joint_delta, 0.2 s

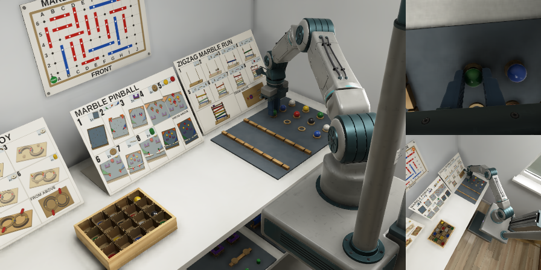R joints 37 67 9 65 -10 49 -27, 608 -350 790, 0 1 -100, 1 -100 -1, 23. Torso joints 553. Base. Camera -375 842 1741, 63 -53 -57, -67 -74 -6

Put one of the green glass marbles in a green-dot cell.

R497458501531504511506477
